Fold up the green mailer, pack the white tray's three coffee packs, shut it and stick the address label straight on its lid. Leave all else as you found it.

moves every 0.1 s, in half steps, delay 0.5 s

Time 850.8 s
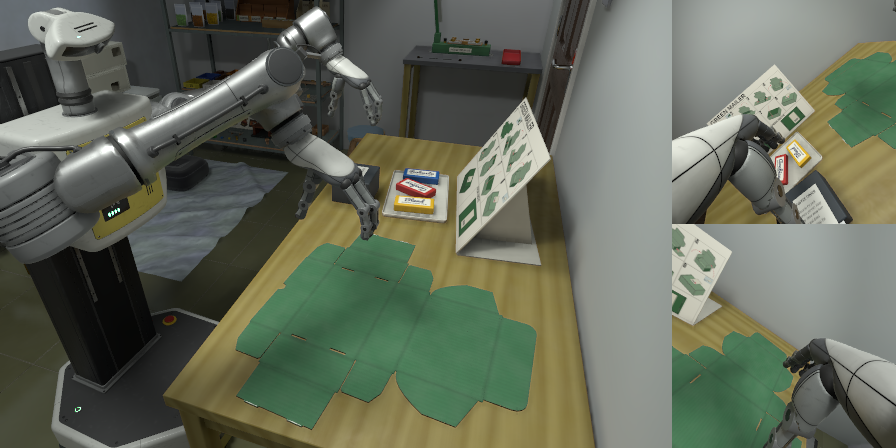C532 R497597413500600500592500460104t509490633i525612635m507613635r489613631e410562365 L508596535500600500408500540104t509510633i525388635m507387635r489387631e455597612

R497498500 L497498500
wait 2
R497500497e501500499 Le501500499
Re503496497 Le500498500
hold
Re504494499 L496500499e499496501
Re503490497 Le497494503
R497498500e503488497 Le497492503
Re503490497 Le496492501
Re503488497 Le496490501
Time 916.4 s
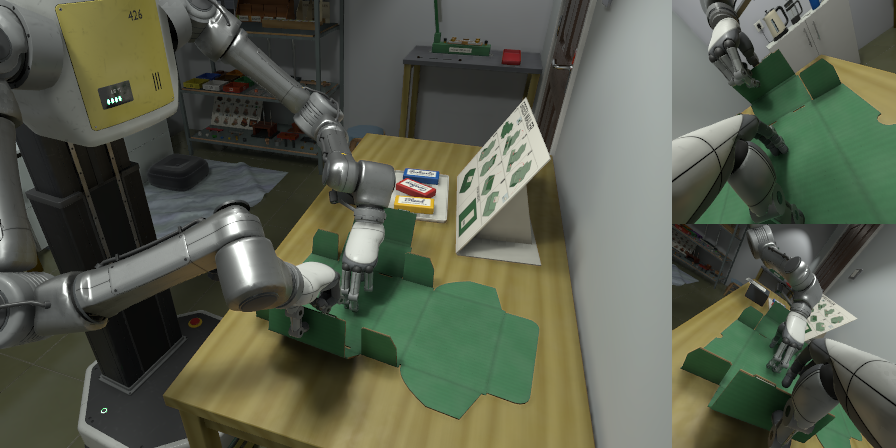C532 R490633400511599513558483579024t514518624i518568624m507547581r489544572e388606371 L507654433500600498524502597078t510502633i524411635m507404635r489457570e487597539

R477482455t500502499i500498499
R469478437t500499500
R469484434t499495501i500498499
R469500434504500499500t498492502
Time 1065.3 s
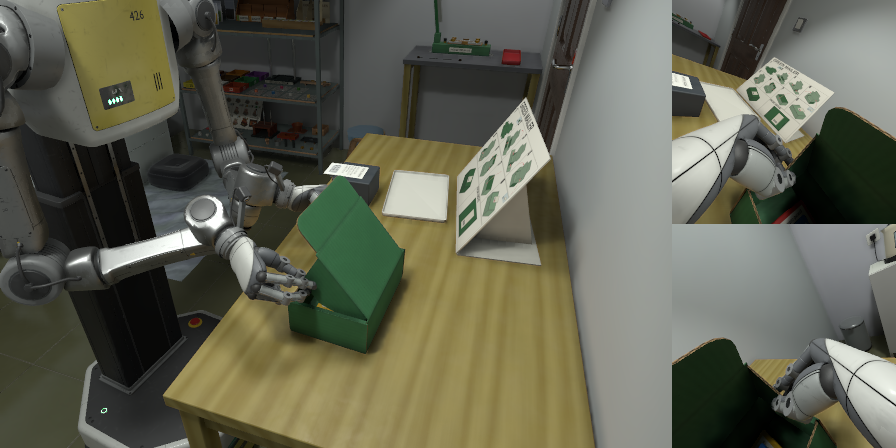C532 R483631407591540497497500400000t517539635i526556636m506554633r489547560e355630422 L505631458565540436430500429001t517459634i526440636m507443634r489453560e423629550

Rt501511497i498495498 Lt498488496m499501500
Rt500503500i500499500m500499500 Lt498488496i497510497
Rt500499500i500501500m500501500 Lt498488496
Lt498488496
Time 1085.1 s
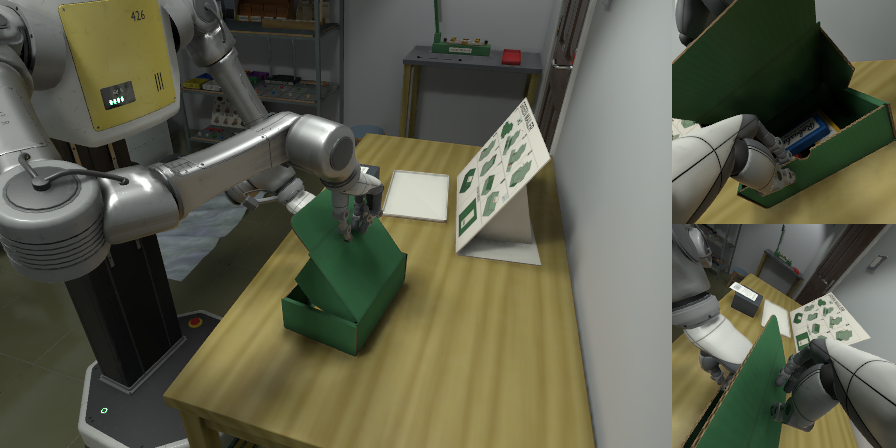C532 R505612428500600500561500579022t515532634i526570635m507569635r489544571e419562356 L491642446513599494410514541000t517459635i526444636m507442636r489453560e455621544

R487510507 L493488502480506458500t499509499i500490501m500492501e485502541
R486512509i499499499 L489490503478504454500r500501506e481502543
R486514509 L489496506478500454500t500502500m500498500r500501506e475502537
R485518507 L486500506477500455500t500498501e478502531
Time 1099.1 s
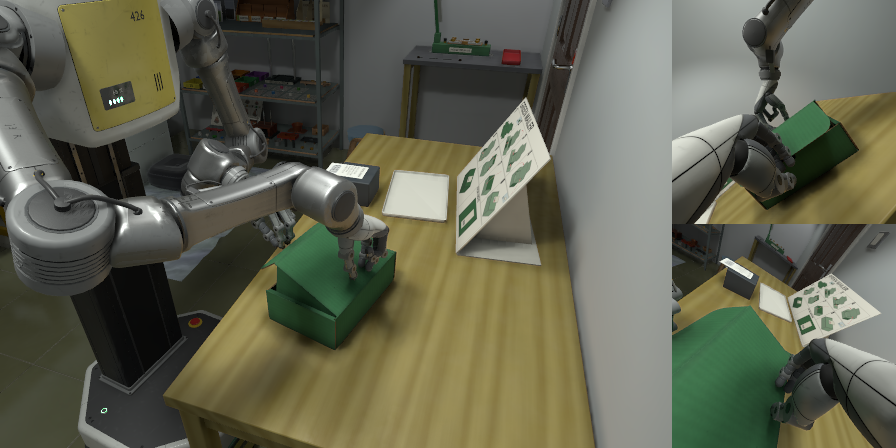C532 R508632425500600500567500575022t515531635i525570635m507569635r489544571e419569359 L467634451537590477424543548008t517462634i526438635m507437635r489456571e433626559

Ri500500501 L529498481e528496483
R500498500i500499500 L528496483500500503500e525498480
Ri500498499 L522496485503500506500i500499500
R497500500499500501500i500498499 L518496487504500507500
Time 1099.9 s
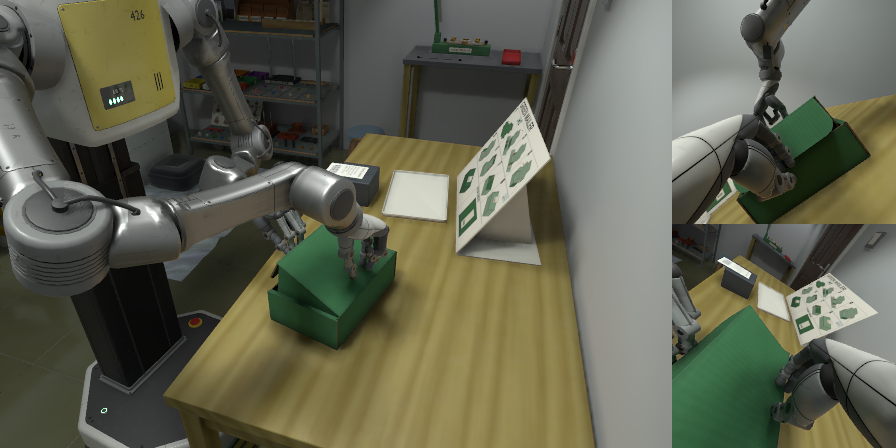C532 R508632424501600500568500574023t515531635i526572637m507569635r489544571e419569358 L475638446544585472429553546007t517462634i526438635m507439635r489456571e439624558

Lm500495502
R497502503i500498500
R493504504499498499500 L499500501497500497500m500495502
R490508504497498497500 L496500501496498493500m500495502
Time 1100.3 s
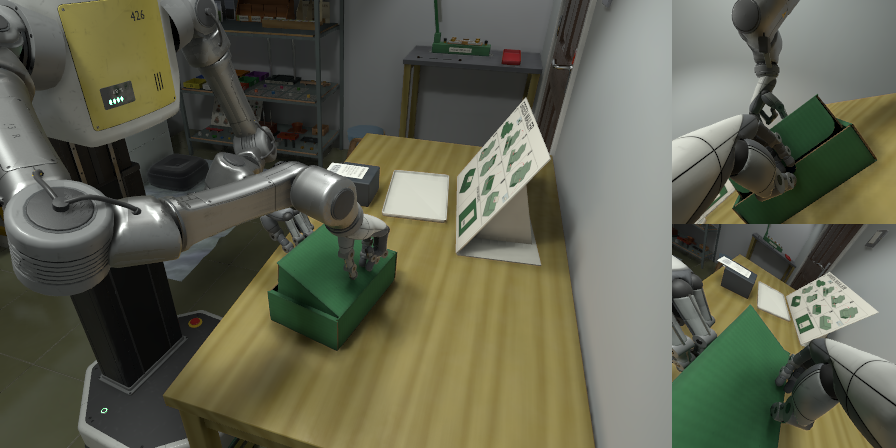C532 R508631424500600500568500574023t515531635i526571635m507569635r489544571e419569358 L478637444541587474427549548007t517462634i526437635m507440634r489456571e440624556

R489512506497498497500 L493500504496498493500
R489514506497500497500 L489496506m500495501
R489516506496500496500 L487484507501500504500
R489518506494498494500 L487472507509500514500
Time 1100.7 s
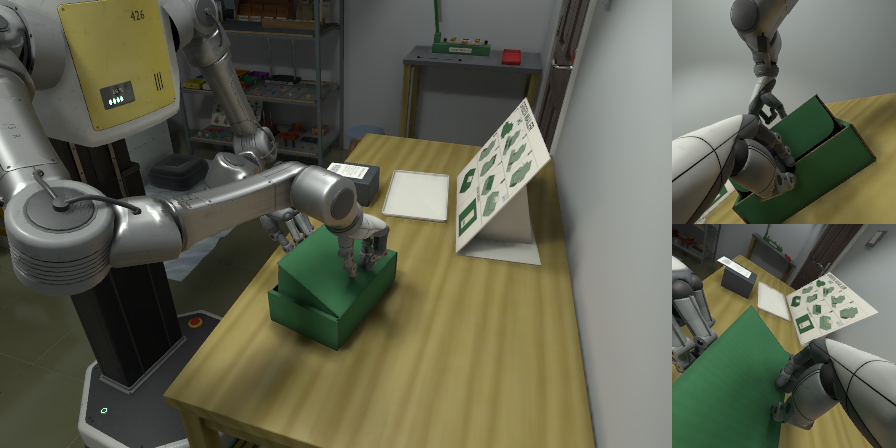C532 R508631424501600499567500574022t515531635i525569635m507569635r489544571e419569358 L478637444541587473427549547007t517462634i526437635m507439635r489456571e440624556

R490518504496498496500i501501501 L500466500516500524500e522502460
R490518504497500497500i501502501 L511466491517500528500e536500443
R496510501497500497500t500500499 L508478494513500518500m500502499e523500459
R496506501 Lm500504499
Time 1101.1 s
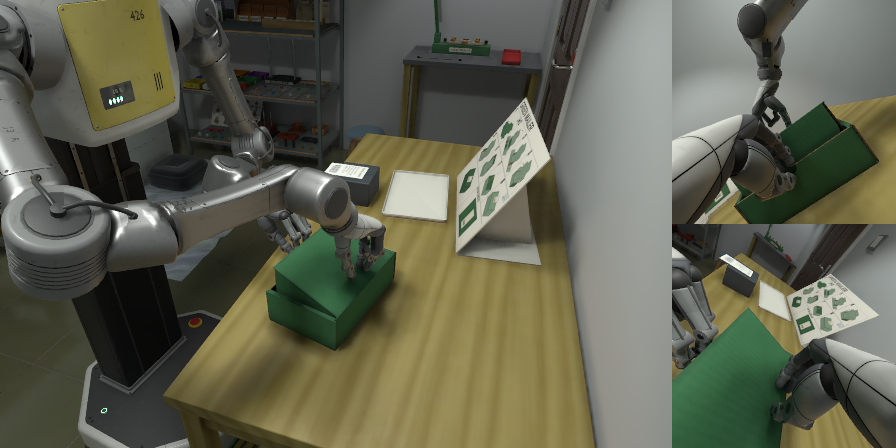C532 R507633425504600498568499574021t515531635i525568635m507569635r489544571e417571358 L476636445543586473427551546008t517462634i526437635m506438635r489456571e438625557

Ri501502500 L497496503501500501500
R496502501500500500500
R499502501i501503500
Rt500500501 L501500499
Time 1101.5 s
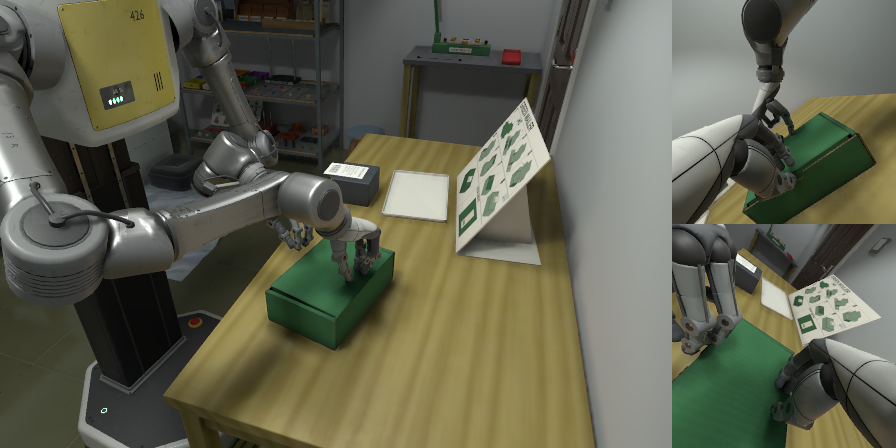C532 R506635426507600495567499574021t515532634i526568635m507569635r489544571e416574359 L476631445528594482420533551010t517462634i526437635m507434636r489456571e442625548

Ri500503501 L522508485506500508500
Rt500501500i499501500 L550520465515498522500
Rt500506498i499496499m499497499r500500498 L550526465515498525500
Rt500505499i499497500m499498500r500500497 L527528481512500520500
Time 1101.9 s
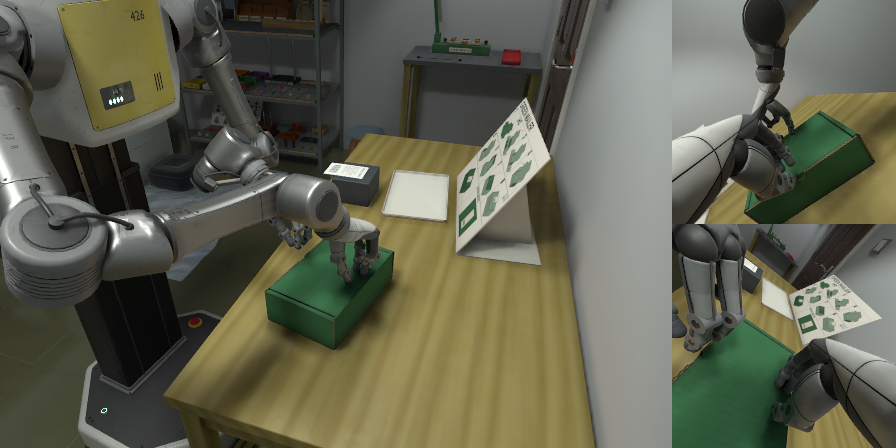C532 R506635426507600495567498574021t515532634i526569635m507569635r489544571e415574359 L476630445527595483420532551008t517462634i526437635m507437635r489456571e442625548

Rt500504499r500500497 L508520497507500510500
Rt499496501i500502501m500502501r500500502
L500508503500500500500
R500500500i501503500
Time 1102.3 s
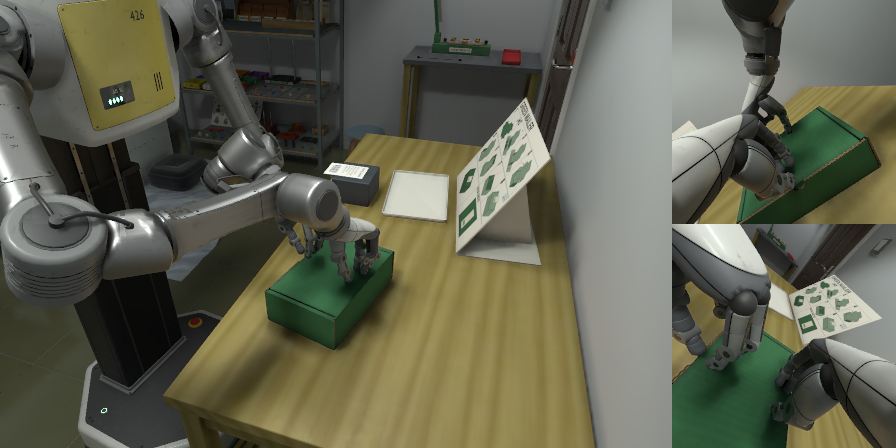C532 R506635426507600495567499574020t516533634i526570635m507569635r489544571e416574359 L484635440515598491417518552008t517462634i526437635m507437635r489456571e448624539

L500506503t499503501i500499500m500499500
R499482499t499495500i501506500m500504500 L500488528t499507501i500495500m500495500e509496522
R496458496i500506500 L502460566t498512501i500492500m500492500e511494549
R480450478501502501500i500502500 L499450596497498494500i500493500m500493500e497494578
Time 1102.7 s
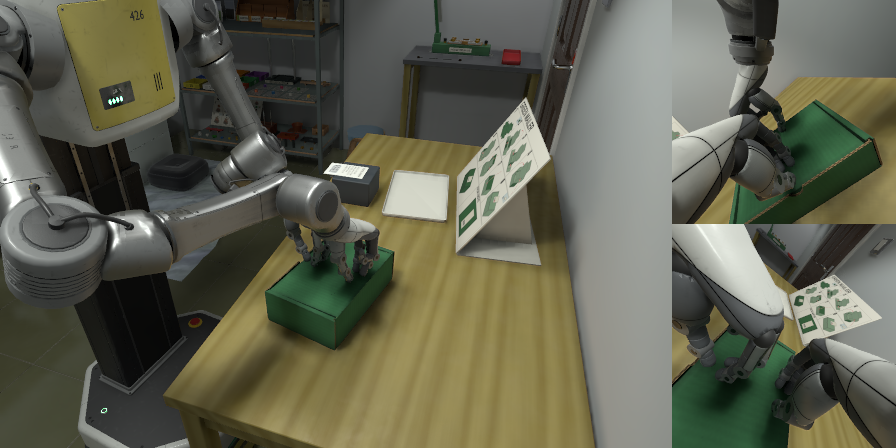C532 R506636426507600495567499574019t516533634i525568635m506569635r489544571e415574359 L485636439510599494416512553007t517460634i526437635m507437635r489456571e449624537

R460460455503504503500 L492462612494496486500t499504499e479492605
R447470437503506506500t500501500i500498500 L486480620491494480500t500500499e458488629
R441478429504508507500 L484496623491494478500e436478647
R442482427506508508500 L484504623490492476500e420462654
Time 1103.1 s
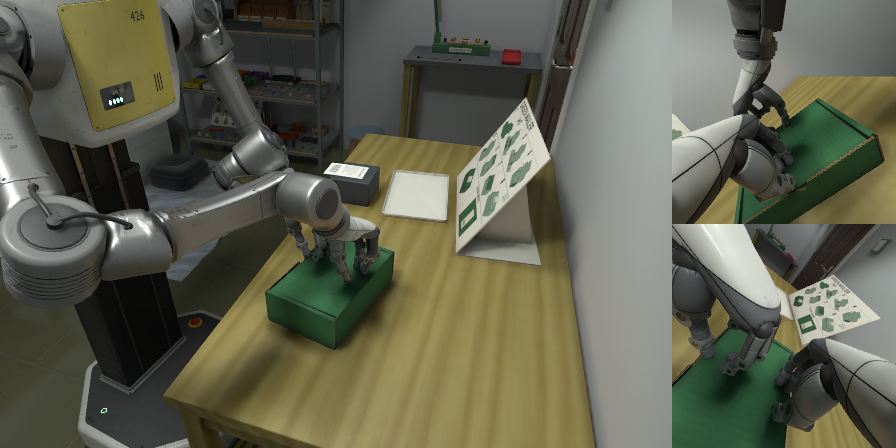C532 R506632425507600495567499574028t515529634i526574635m506572635r489544571e415572357 L485633446510599494416512553018t516467635i526433635m507432635r489456571e450623542

R445482430504506507500 L485504625490492476500
R461488451503504506500 L484504626490492476500
R483494480 L484504626488492475500e398408640
L484506626488492475500e396394625
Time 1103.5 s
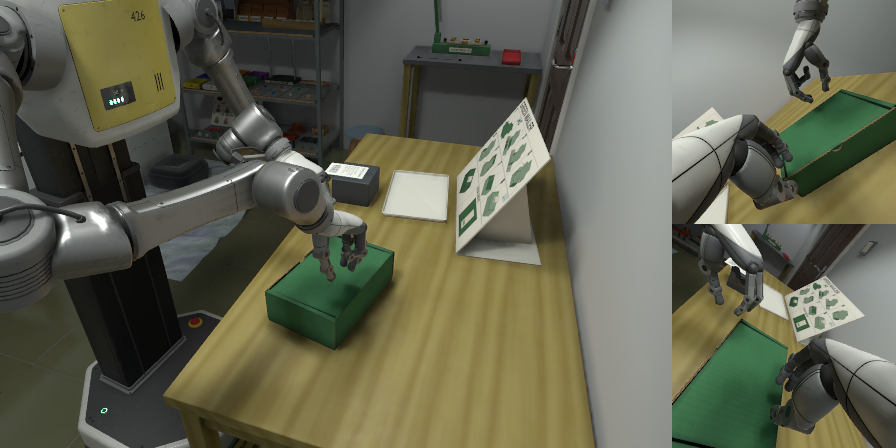C532 R495625412504600497571499571028t515529634i526573635m506573635r489544571e404565347 L484628471523597488417526549026t515471634i526429635m507429635r489456571e441620569

L484506626488494475500e393390602
L482506625488494475500e397390581
L481508623490494476500e415392562
R499498499 L479510622490494476500e449392553
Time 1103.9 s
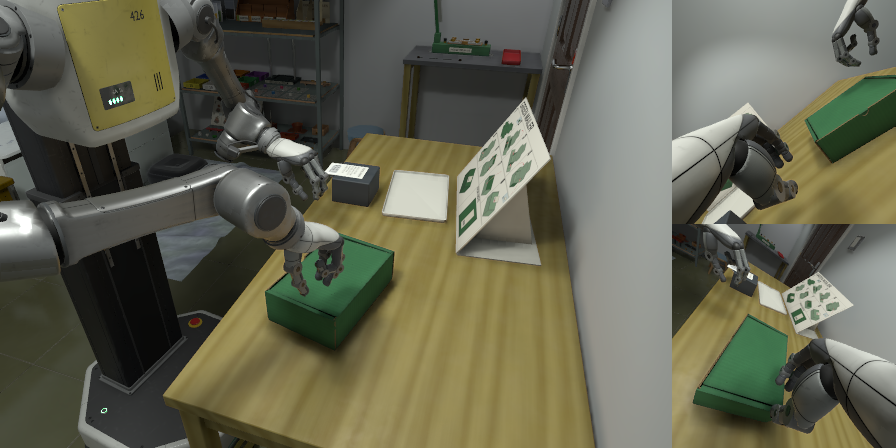C532 R487622402500600500573500569028t515529634i526572635m506573635r489544571e394560341 L482628498541590482420544540026t515471634i526429635m507428635r489456571e420604602

L481510623490492476500e484398546
L489512620490494476500
L496514613490494476500
L514524578493496482500
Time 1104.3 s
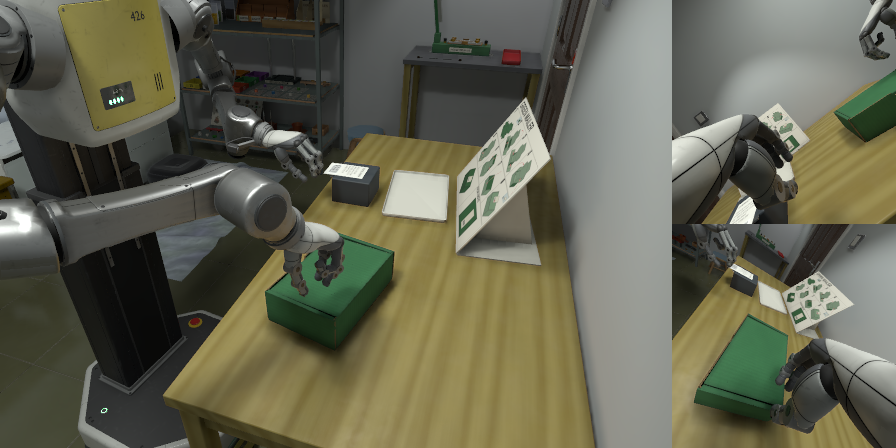C532 R487622402500600500573500569028t515529634i526572635m506573635r489544571e394560341 L479628525557579477428561532026t515471634i526429635m507428635r489456571e399580621

L533536535496496490500
L531528508
L513512501
hold
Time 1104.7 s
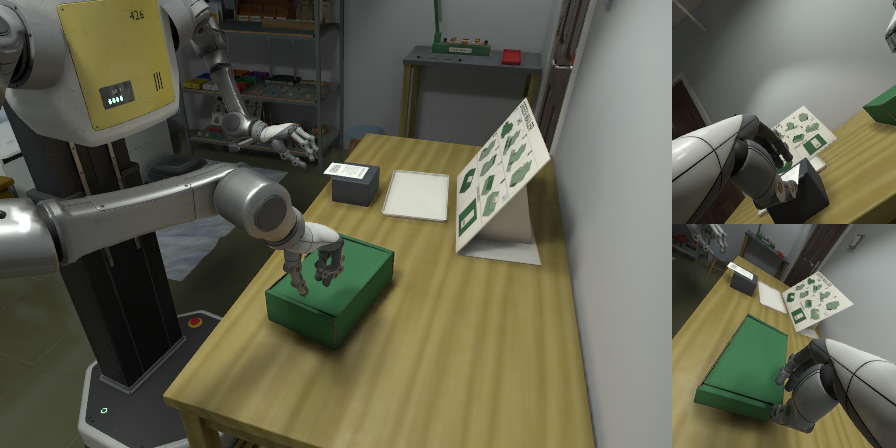C532 R487622402500600500573500569028t515529634i526572635m506573635r489544571e394560341 L478630550571565474439576523026t515471634i526429635m507428635r489456571e399561629

hold
hold
L497498500
hold
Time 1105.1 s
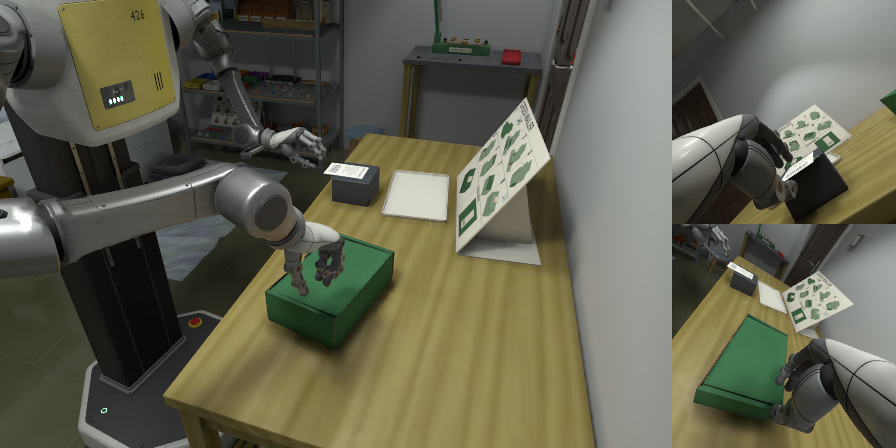C532 R487622402500600500573500569028t515529634i526572635m506573635r489544571e394560341 L484636555574562474442579520026t515471634i526429635m507428635r489456571e402566628

R499500499 L496498499
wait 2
R499498499 L513506493
L529512487
L532510487
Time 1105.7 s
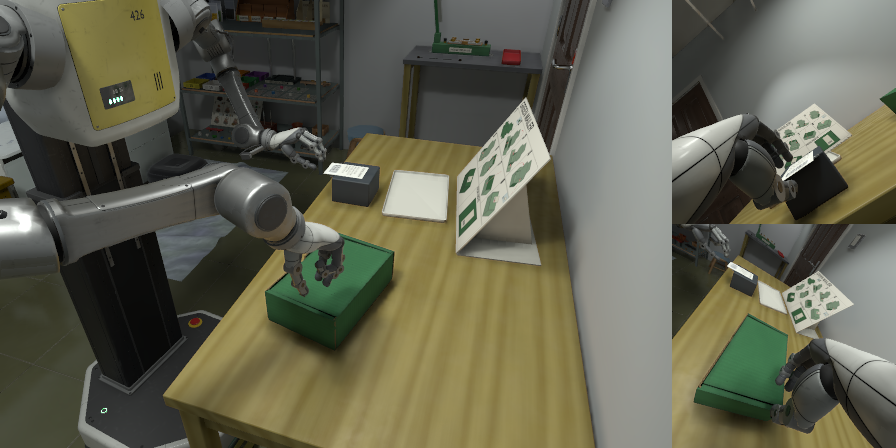C532 R487622402500600500573500569028t515529634i526572635m506573635r489544571e394560341 L484636555574562474442579520026t515471634i526429635m507428635r489456571e401566628

L528506488
L524504490
L520502491
hold
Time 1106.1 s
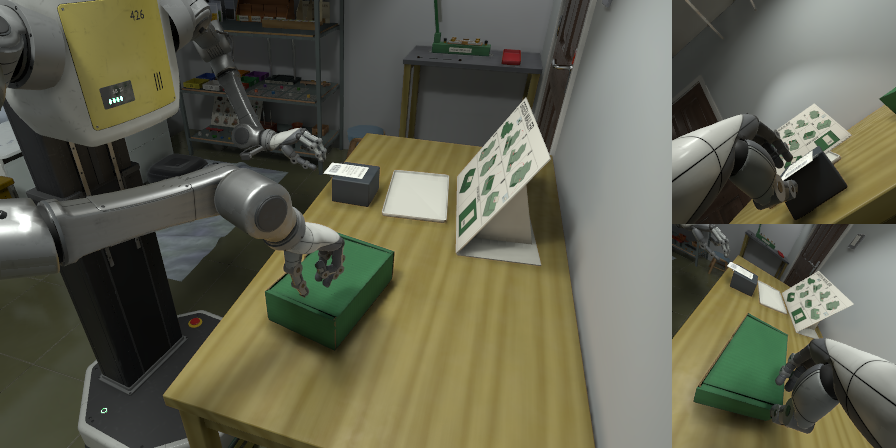C532 R487622402500600500573500569028t515529634i526572635m506573635r489544571e394560341 L486637554574562474442579520026t515471634i526429635m507428635r489456571e403569627

L501498499
hold
hold
Lt500499500i500501500m500502500
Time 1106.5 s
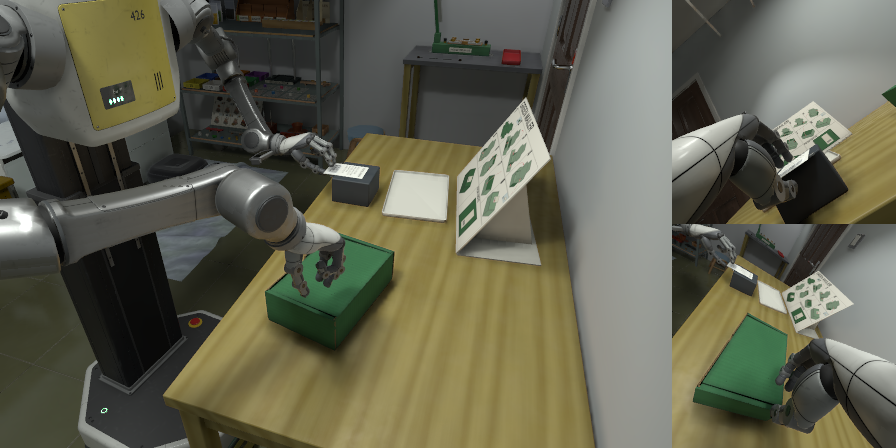C532 R487622402500600500573500569028t515529634i526572635m506573635r489544571e394560341 L492639551574562474442579520026t515471634i526429635m507428635r489456571e406573625

Lt501496500i500504500m500505500
Li500504500m500505500
Lt501496500i500504500m500505500
Lt500497500i500505500m500505500
Lt500497500m500505500
Lt500497500i500505500m500505500
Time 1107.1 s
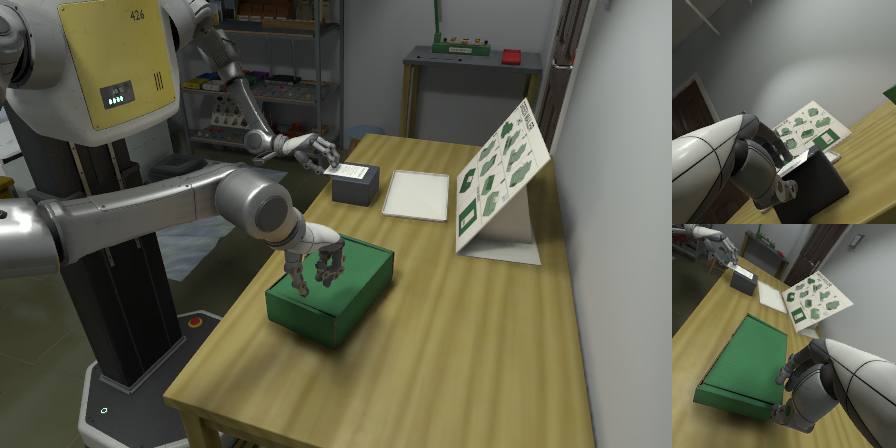C532 R487622402500600500573500569028t515529634i526572635m506573635r489544571e394560341 L493639551574562474442579520024t515470634i526429635m507430635r489456571e406573625

Lt500497500i500505500m500505500
Lt500497501i500505500m500501500
Lt501497500i500505500m500500499
Lt501495500i500502500
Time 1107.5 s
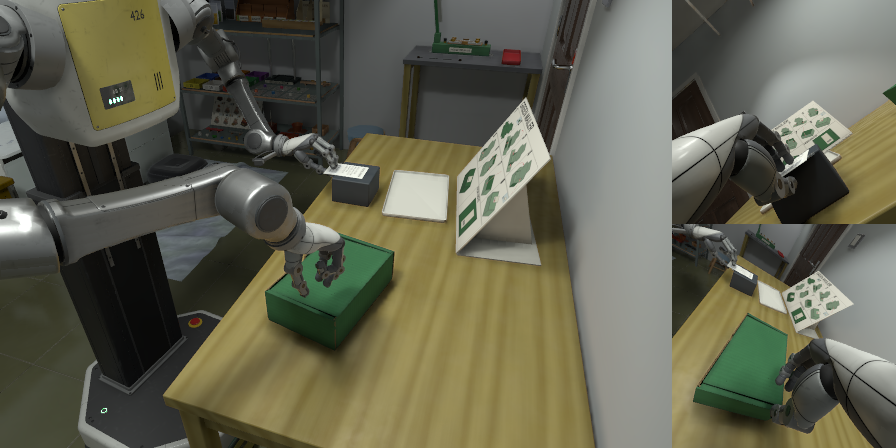C532 R487622402500600500573500569028t515529634i526572635m506573635r489544571e394560341 L493639551574562474442579520013t516465634i526435635m507437635r489456571e406573625

Lt501494500i499500500
Li499500499
Lt500497499i499504499m500501500
Lt501493497i499507498m500503499r500500499
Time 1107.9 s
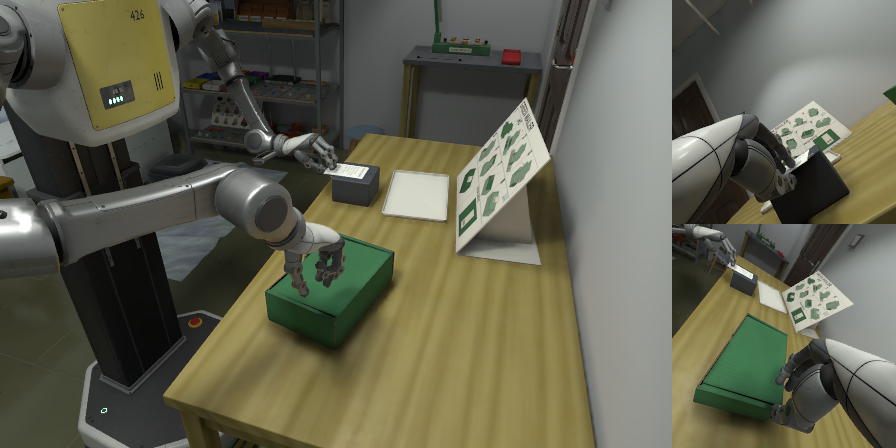C532 R487622402500600500573500569028t515529634i526572635m506573635r489544571e394560341 L493639551574562474442579520006t516462635i526440636m507439636r489456571e406573625

Lt501491497i499508498m500504498r500500497
Lt501491497i499506498r500500497
Lt501492497m500503499r500500497
L499498499t500492497r500500497
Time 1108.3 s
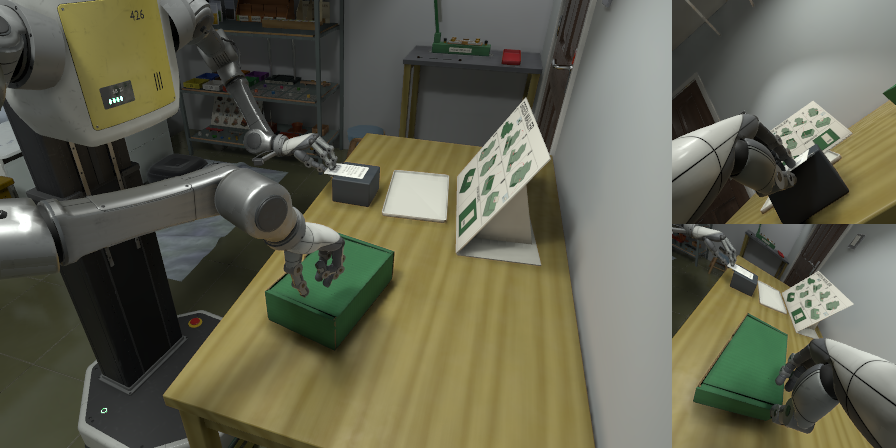C532 R487622402500600500573500569028t515529634i526572635m506573635r489544571e394560341 L493639551574562474442579520005t517460635i526439636m507439635r489456571e406573625

L494486500t500492498r500499497
L492470500t500492498
L487446502t500493498i498507498m500503499r500499498
L482424502t500492497i498507497m500504498r500499498
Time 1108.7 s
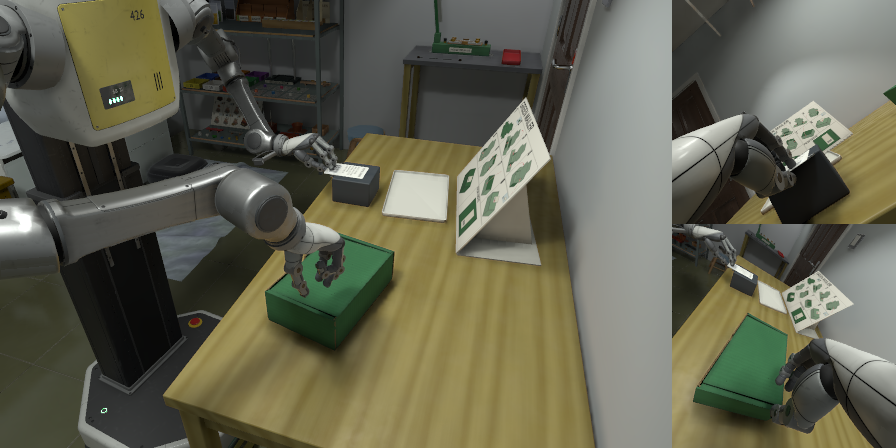C532 R487622402500600500573500569028t515529634i526572635m506573635r489544571e394560341 L493638551574562474442579520003t517460635i526441636m507440635r489456568e406573625

L484412496t500492497r500499497
L490412485t500492497i499505498
L491430455500502497500t499492497r500499498
L493450424500504497500t499492497
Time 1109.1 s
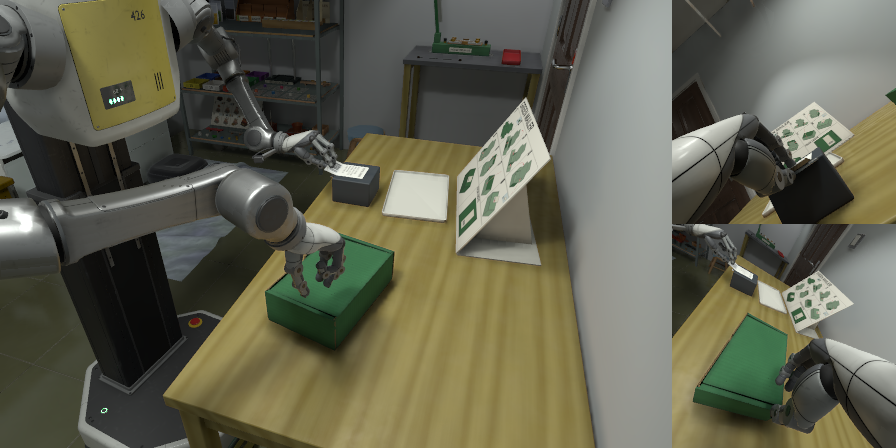C532 R488623402500600500573500569028t515529634i526572635m506573635r489544571e394560341 L493634551574562474441579520000t517456634i526443636m507442634r489455565e405568627

L494474402499506499500t499492497
L494492394499506499500t499492497
L494498391499506499500t499492497r500500499
L495500390500508500500t499492497e513612438
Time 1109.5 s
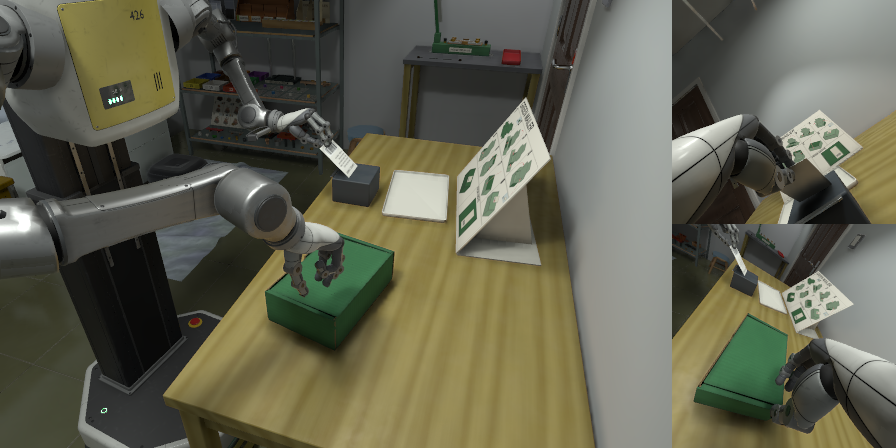C532 R487622402500600500573500569028t515529634i526572635m506573635r489544571e394560341 L490616549574562474441578521000t518456633i526444635m507442634r489454562e404558630

L495502390500508500500t499492497e521608429
L495502390500506500500t498492497e523604419
L494502388500506500500t498492497e525596413
L494502388500508500500t498492498i499504499e528588408
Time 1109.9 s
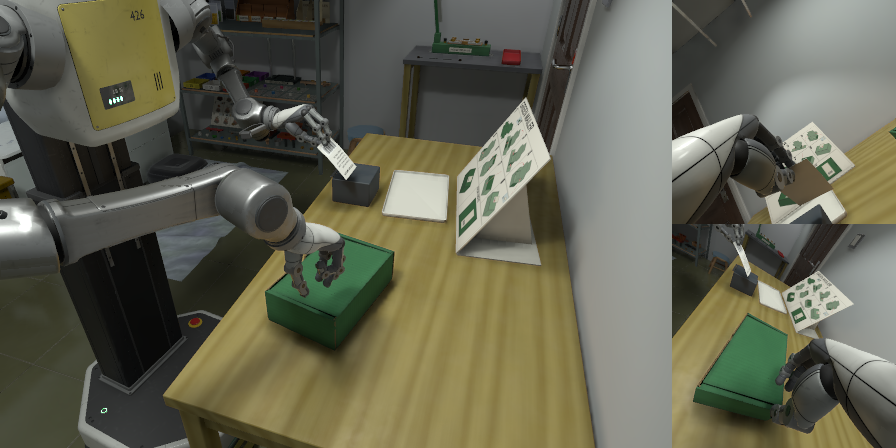C532 R487622402500600500573500569028t515529634i526572635m506573635r489544571e394560341 L490612528573562472442579522000t518456633i526444635m507442634r489454561e402580621

L495502390499508501500t498492498e530580406
L495502393499506501500t498492497m499504498e531570402
L495502393500506500500t498492497i499505498e531560399
L495502390500508500500t498492497e531552399
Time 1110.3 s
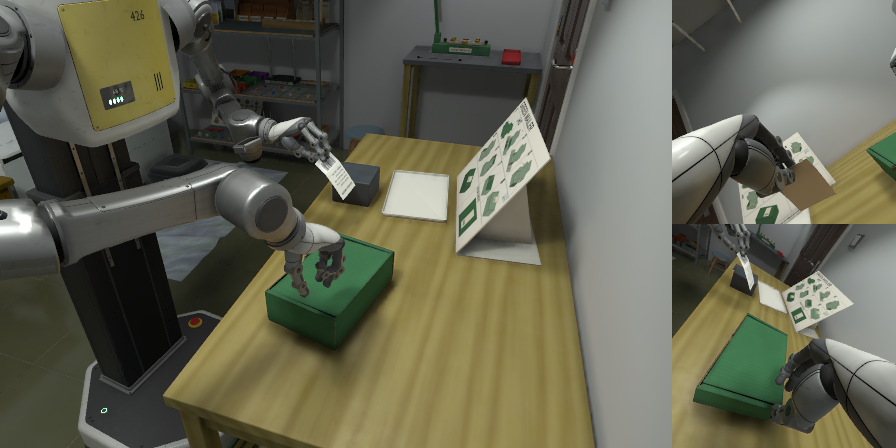C532 R487622402500600500573500569028t515529634i526572635m506573635r489544571e394559341 L489612503572562469444579525000t518456633i526444635m507442634r489454560e406603603

L495502390500508500500t498491497e529546398
L495502393499506501500t498491497e529538398
L495502393499506501500t497491497e528528399
L495502393500506500500t497492497e527522401
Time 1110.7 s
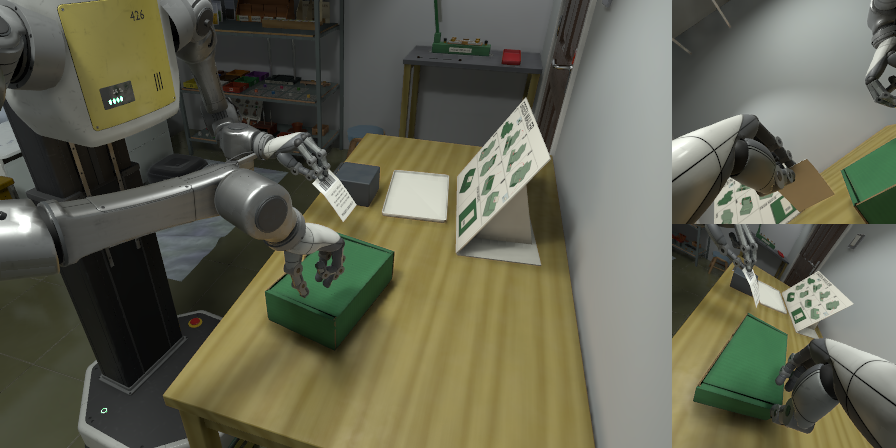C532 R487622402500600500573500569028t515529634i526572635m506573635r489544571e394559341 L488613479571562466445579527000t518456634i526444636m507442634r489454560e412619582

L495502393500508500500t497492497e548514407
L496502401t497492497e561504420
L499500441499504501500t497491497e540498450
L500500483t497492497
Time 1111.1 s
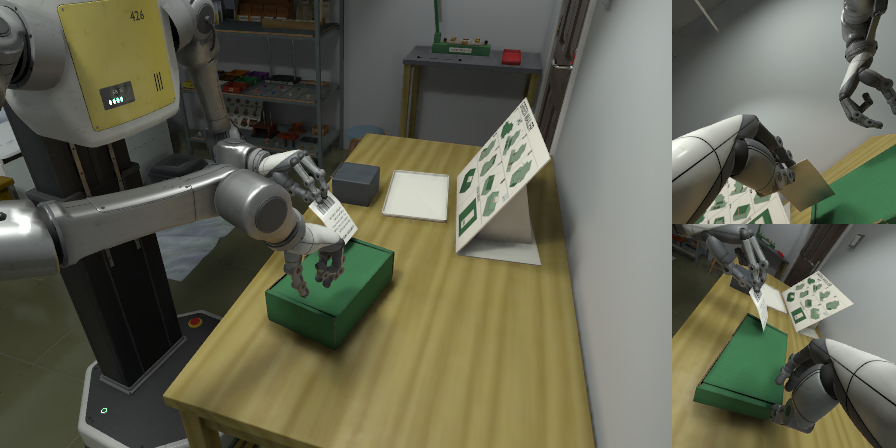C532 R487623401500600500573500569028t515529634i526572635m506573635r489544571e394559341 L488614454569562463446579529000t517456634i526444635m507442634r489454560e417628559

Lt497492497
L497498506t497492497
Lt496492497
Lt496492497m500504498
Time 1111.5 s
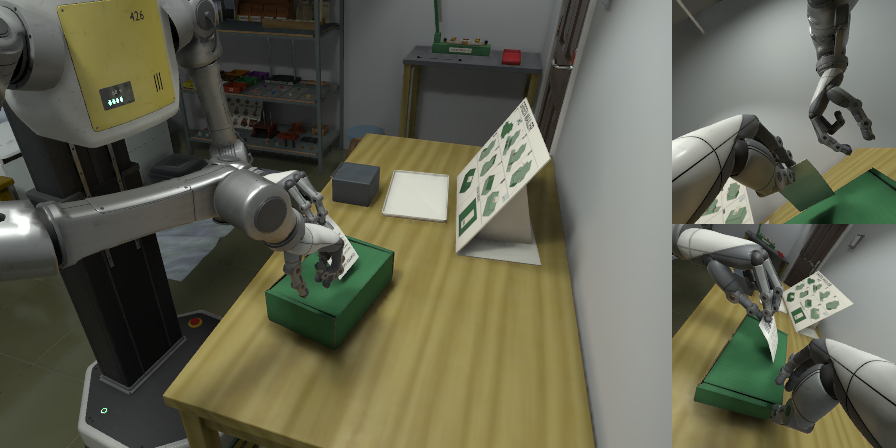C532 R487622401500600500573500569028t515529634i526572635m506573635r489544571e394559341 L487614432568561460447579532000t517456634i526444635m507442634r489454560e426629542

L501500501t496492497
L501500504t496492497
Lt496492497
Lt496492497i499504499
